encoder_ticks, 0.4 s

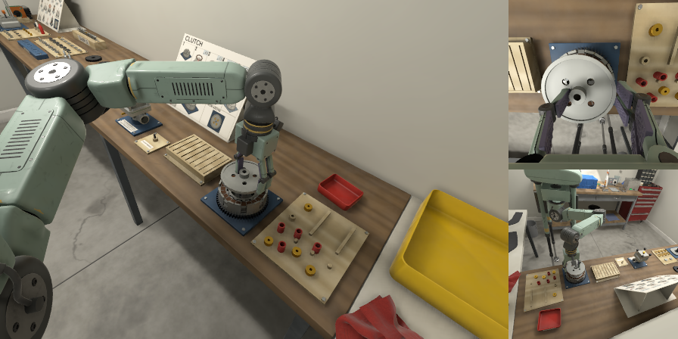R joints -64 103 81 106 77 97 -51, 695 88 117, 0 4 -100, 14 -99 -3, 73. Torso joints 619. Base. Camera 378 -246 547, 52 54 -66, 76 -64 8
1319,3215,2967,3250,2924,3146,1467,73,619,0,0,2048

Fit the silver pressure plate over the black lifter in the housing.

1318,3209,2976,3254,2933,3139,1466,65,619,0,0,2048
